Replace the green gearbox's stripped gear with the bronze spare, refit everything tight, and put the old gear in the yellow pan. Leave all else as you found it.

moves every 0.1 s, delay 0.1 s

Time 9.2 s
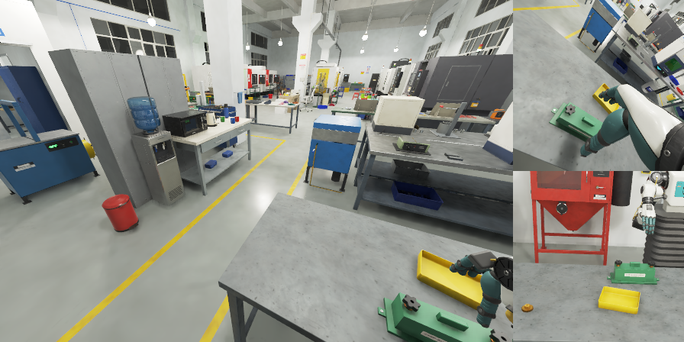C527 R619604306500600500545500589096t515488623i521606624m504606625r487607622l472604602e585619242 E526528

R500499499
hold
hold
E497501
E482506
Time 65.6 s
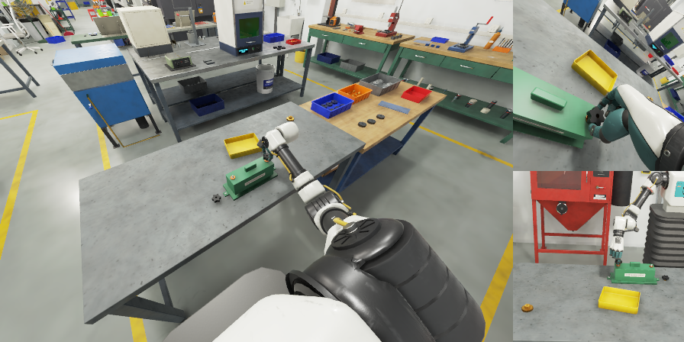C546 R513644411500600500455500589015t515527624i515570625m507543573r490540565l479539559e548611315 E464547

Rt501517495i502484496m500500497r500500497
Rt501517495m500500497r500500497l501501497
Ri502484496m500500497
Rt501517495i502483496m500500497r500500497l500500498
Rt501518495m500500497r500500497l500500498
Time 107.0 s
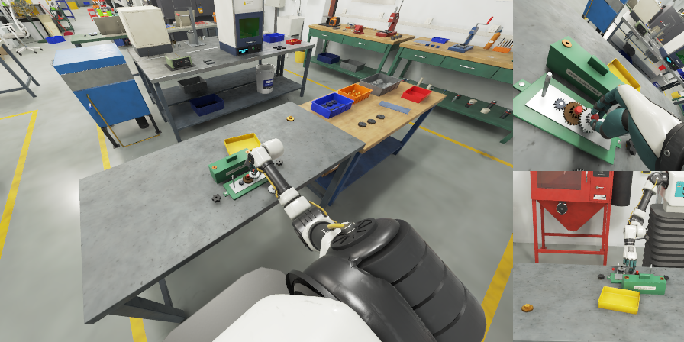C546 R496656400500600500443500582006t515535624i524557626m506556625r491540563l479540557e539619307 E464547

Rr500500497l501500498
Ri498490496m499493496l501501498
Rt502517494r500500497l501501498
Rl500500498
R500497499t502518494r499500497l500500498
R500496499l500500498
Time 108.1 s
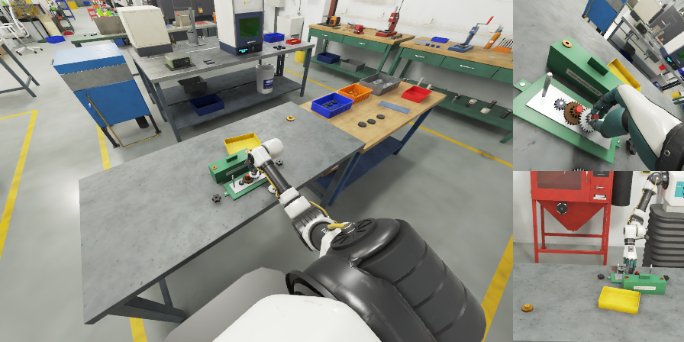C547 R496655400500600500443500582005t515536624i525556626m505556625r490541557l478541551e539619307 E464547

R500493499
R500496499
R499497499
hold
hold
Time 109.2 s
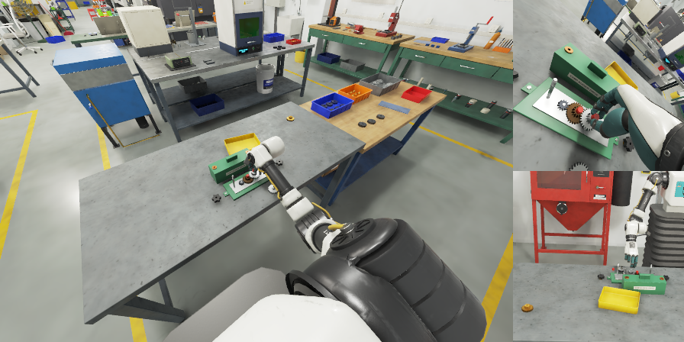C546 R496652393500600500443500582005t515536624i524556626m505556625r490543556l478542551e543621302 E464547

R498516451i498492497
R498520450m500495498
R497523451t501511497m500496498
R498526460
R498528470
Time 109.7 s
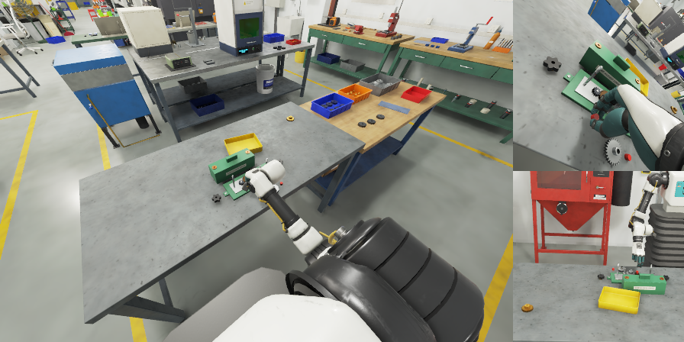C546 R495663371500600500443500582006t516535625i524557626m506556625r490543556l478542551e547629282 E464547

R499523484t500512496
R499516493
R499507499
R499502500t500511496
hold
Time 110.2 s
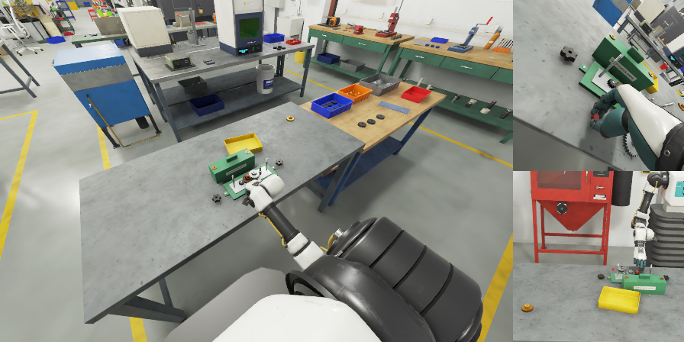C546 R495670366500600500443500582006t516535624i524557626m506556625r490543556l478542551e546630277 E464547

hold
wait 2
R499499500
R498499500
hold
hold
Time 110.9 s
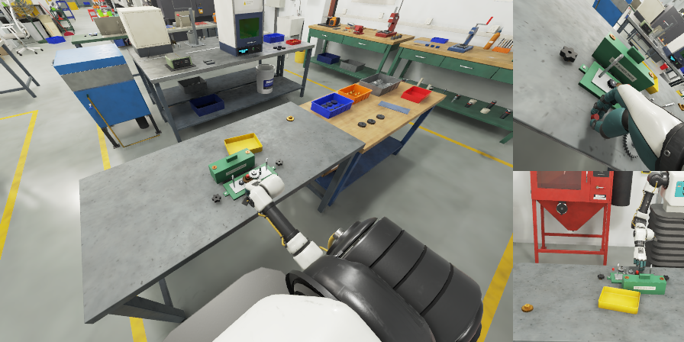C546 R494670367500600500443500582006t516535624i524557626m506556625r490543556l478542551e545630277 E464547

hold
Rt500506499i499496499m500498499
Rt500501500i500499500m500499500
Rt500498500i500502500m500502500
Rt500496500i500504500m500504500
Rt500492500i500511500m500509500r500499502l500499501
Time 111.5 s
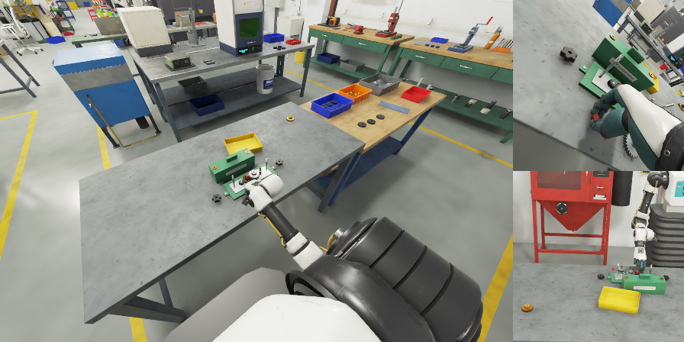C546 R494670367500600500443500582009t516533625i524558626m506557625r490543556l478542551e545630277 E464547

Rt500493500i500509500m500509500r500497503l501497503
Rt500497499i500505499m500506500r500498506l501498505
Rm500502500r500499504
Rt499501500r500500503l500500502
Ri500499500r500500502l500500503
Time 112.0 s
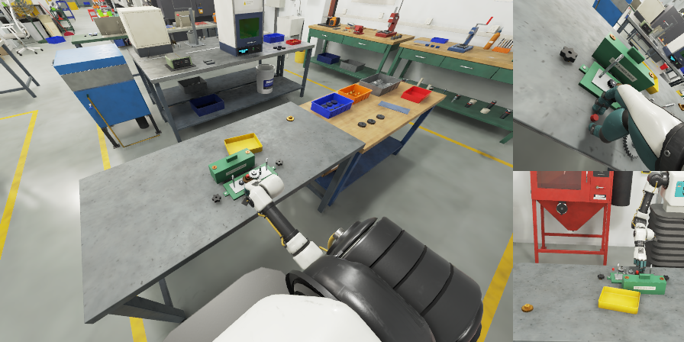C546 R495670367500600500443500582024t515528624i524566625m506566625r490540562l479539556e545630277 E464547

Rr500500502
Rr500500502l500500503
Rr500500502
Rr500500502
Rr500500502
R500498500t500494500i500506500m500506500
R500492500t500493500i500508500m500507500
R499484499
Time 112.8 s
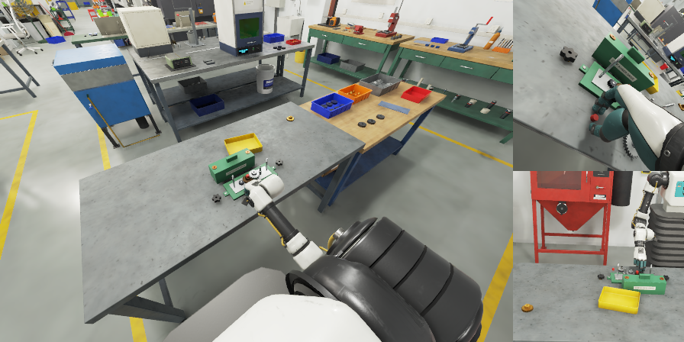C546 R495670367500600500443500582028t515525625i524568625m506569625r490540566l478539559e546630277 E464547

R499471499
R499462500
R499456507
R500459515
R501469529
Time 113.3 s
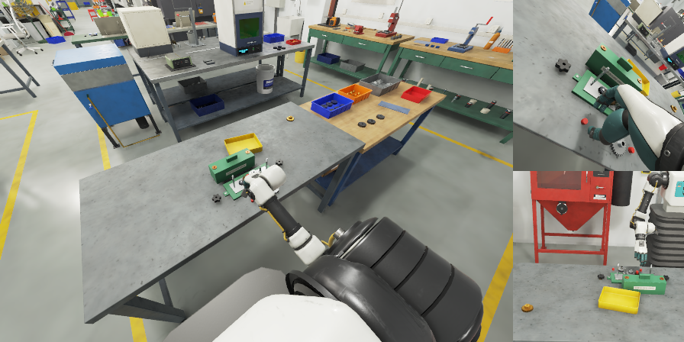C546 R495654368500600500443500582038t515521625i524573625m506573625r490540566l478539559e548628285 E464547

R501482541
R501492550
R501498552
R502505548
R501512541
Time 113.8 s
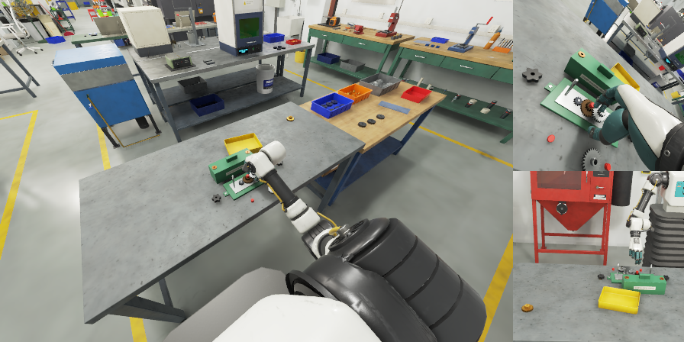C546 R496648390500600499443501582038t515521625i524574625m506573625r490540566l478539559e543620303 E464547

R501520527
R500524513
R500521503
R500515499
R500507498
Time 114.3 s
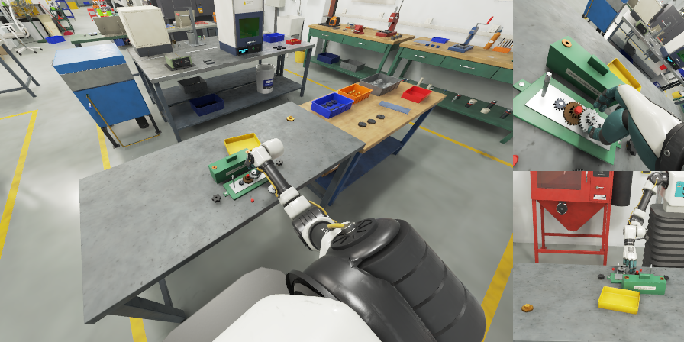C546 R496658400500600499443501582038t515521625i524574625m506573625r490540566l478539559e539619307 E464547

hold
R499499499
hold
hold
Rt500506500i500496500m500495500
hold
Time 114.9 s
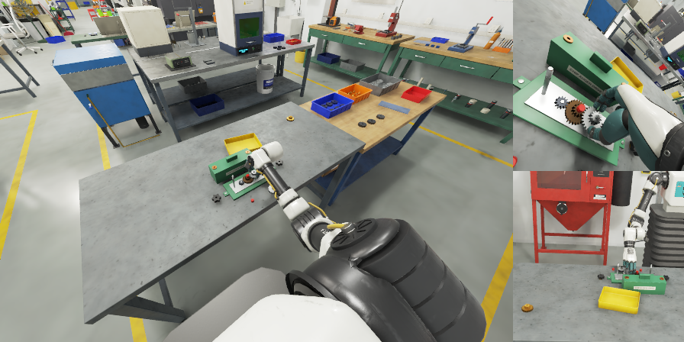C546 R496660400500600500443500582037t515521625i524573625m506573625r490540566l478539559e538619306 E464547

Rt500506500i500496500m500495500
Rt500505500i500496500m500495500
Rt501500500i500496500m500495500
Rt500499500i500496500m500495500
Ri500496500m500499500
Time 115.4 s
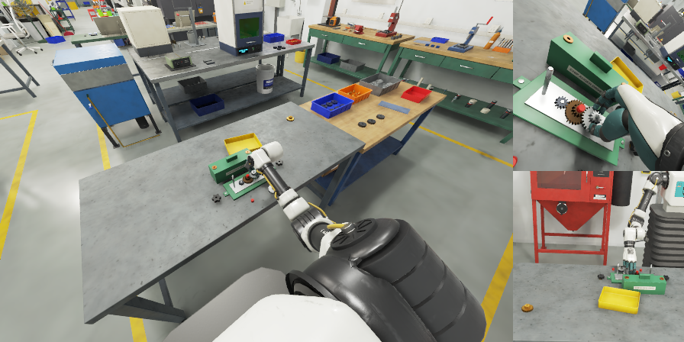C546 R496660400500600500443500582025t515526625i524567625m506566626r490540566l478539559e538619306 E464547

Ri500496501
Ri499495500
Rt500505499i499499499m500498499
Rt501510497i499497498m500495498r500500498l501500499
Rt501514497i499495498m500493498r500500497l501500497
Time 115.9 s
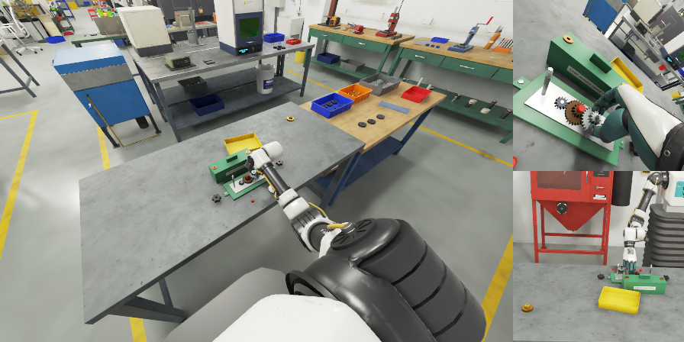C546 R496660400500600500443500582023t515526625i524564625m506564625r490540566l478539559e538619306 E464547

Rt501511498i499495499m500495499
Rr500500497
Rm499495498r500500497l500500498
Rl500500498
Rr500500497l501501498
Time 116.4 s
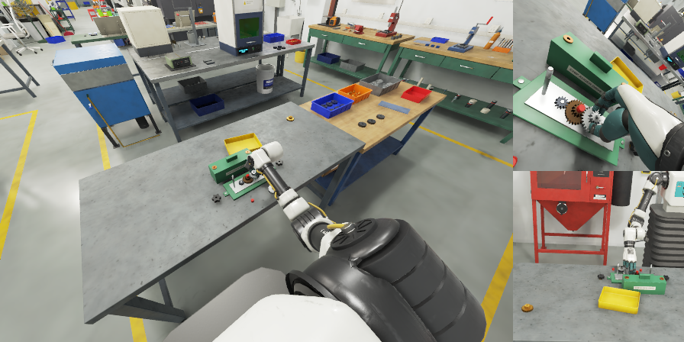C546 R496660400500600500443500582022t515527625i524564625m506564625r490540561l479539555e538619306 E464547

R500497499l501501498
R500493499r500501497l500501498
R500488499
R500482499
R500480499t500510497r499501498l500501498
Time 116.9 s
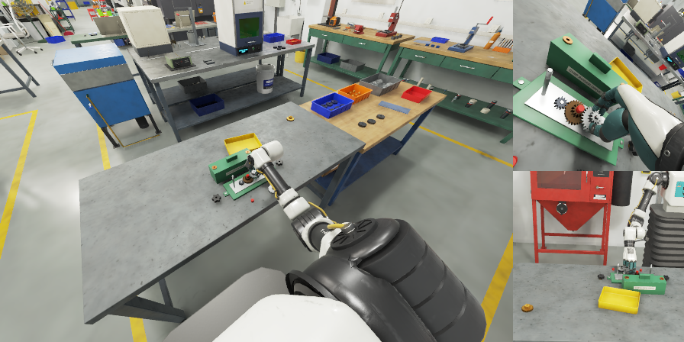C546 R496658400500600500443500582021t515528625i524564625m506564625r491541558l479540553e539619307 E464547

R500478498
R500477496500500501500t500512497i499494498m500494498r499501499
R503476488t501512497i499493498r500502499
R507476477t501513497
R513482462
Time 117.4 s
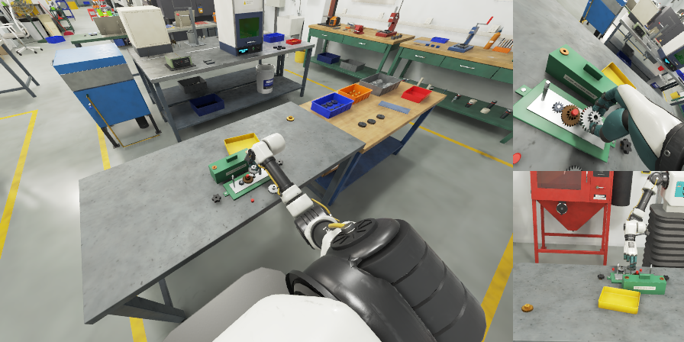C547 R497648397499600500443500582020t514528624i524564625m506563625r490543556l478541551e544618306 E464547

R516490453
R517501450i499492498
R515511454
R511526467
R506538481
